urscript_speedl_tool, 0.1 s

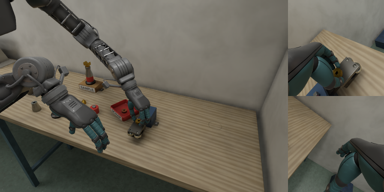R -164 397 383, 0 100 0, 92 0 -40, 96, tips 15 -12 123, 21 106 124, 4 106 125, -13 107 122. L -27 516 587, 0 100 -1, -73 1 68, 27, tips 17 -26 124, 24 -66 124, 6 -70 125, -10 -42 58. Base. Camera 597, 0 56 83, 100 1 0

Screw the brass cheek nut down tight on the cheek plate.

speedl(in_tool([0.000, 0.000, 0.000, 0.00, 0.00, 0.00]), a=5) # right
rq_move(0) # right
set_thumb([0.000, 0.000, 0.000]) # right
set_index([0.000, 0.000, 0.000]) # right
set_middle([0.000, 0.000, 0.000]) # right
set_ring([0.000, 0.000, 0.000]) # right
speedl(in_tool([0.000, -0.005, 0.002, 0.03, 0.01, -2.19]), a=5) # left
rq_move(174) # left
set_thumb([0.000, 0.000, 0.000]) # left
set_index([0.000, 0.000, 0.000]) # left
set_middle([0.000, 0.000, 0.000]) # left
set_ring([0.000, 0.008, 0.016]) # left
set_base([0.000, 0.000, 0.00])
